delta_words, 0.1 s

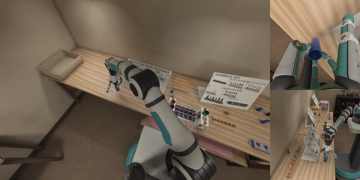R -172 732 548, 0 100 0, 93 0 -37, 34, tips 0 -25 146, 103 -34 138, 15 21 146, -15 20 146, -103 -33 138. Base. Camera 1675, 0 83 55, 100 0 0

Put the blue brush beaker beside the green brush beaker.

R right 33 up 48 near 14 tipaway 0 close 14t500514493i497501502m493490495r508489494l506502504
